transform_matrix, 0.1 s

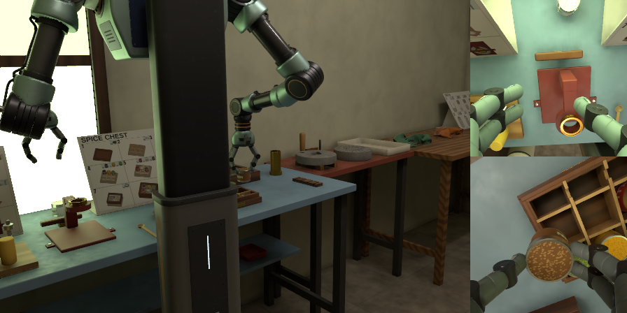R 267 -375 119, 1 0 -100, 27 96 0, 43, tips 0 -31 145, 12 30 147, -12 30 147. L 331 298 243, 0 0 -100, 0 -100 0, 53, tips 0 36 146, 12 -34 147, -12 -35 147. Base. Camera -1076 432 486, 85 -49 -20, -50 -86 -3
right matrix: -0.964 0.266 0.006 0.267 0.266 0.964 0.000 -0.375 -0.006 0.001 -1.000 0.119; gripper: 0.043; thumb: 0.000 -0.031 0.145; index: 0.012 0.030 0.147; middle: -0.012 0.030 0.147
left matrix: 1.000 0.003 -0.002 0.331 0.003 -1.000 0.001 0.298 -0.002 -0.001 -1.000 0.243; gripper: 0.053; thumb: 0.000 0.036 0.146; index: 0.012 -0.034 0.147; middle: -0.012 -0.035 0.147
base: 0.000 0.000 0.000

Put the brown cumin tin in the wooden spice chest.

right matrix: -0.973 0.231 -0.001 0.263 0.231 0.973 0.000 -0.351 0.000 0.000 -1.000 0.110; gripper: 0.028; thumb: 0.000 -0.017 0.142; index: 0.012 0.019 0.144; middle: -0.012 0.019 0.144
left matrix: 1.000 0.003 -0.001 0.330 0.003 -1.000 0.001 0.299 -0.001 -0.001 -1.000 0.243; thumb: 0.000 0.035 0.146
